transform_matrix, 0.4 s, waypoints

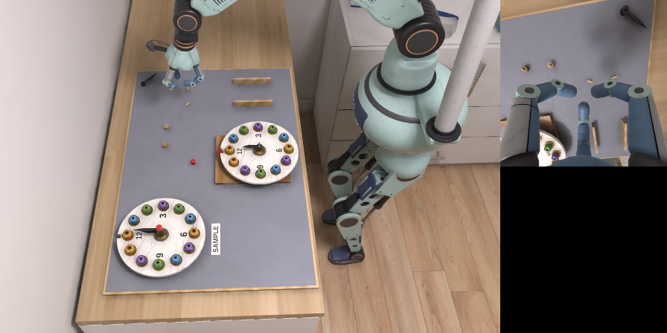R 631 -22 119, 20 -3 -98, -62 -78 -10, 24, tips 0 -20 133, 17 10 132, -17 10 133. Base. Camera 469 1031 1126, -3 -59 -81, -100 4 0
matrix: 0.761 -0.617 0.198 0.631 -0.625 -0.780 -0.028 -0.022 0.172 -0.102 -0.980 0.119; gripper: 0.024; thumb: 0.000 -0.020 0.133; index: 0.017 0.010 0.132; middle: -0.017 0.010 0.133
base: 0.000 0.000 0.000

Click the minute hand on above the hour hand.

matrix: 0.740 -0.607 0.290 0.735 -0.623 -0.781 -0.043 -0.116 0.253 -0.149 -0.956 0.097; thumb: 0.000 -0.020 0.132; index: 0.017 0.011 0.133; middle: -0.017 0.011 0.132
